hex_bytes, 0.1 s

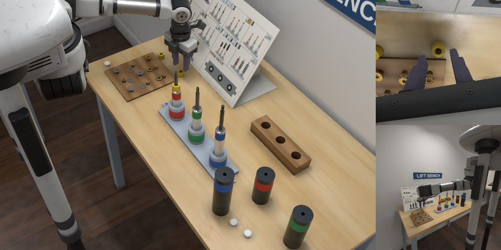R -19 1021 1178, 0 100 0, 74 0 -67, 38. Base. Camera 1074, 0 75 66, 100 0 0

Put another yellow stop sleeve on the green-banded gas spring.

800801839800800800A78800800800
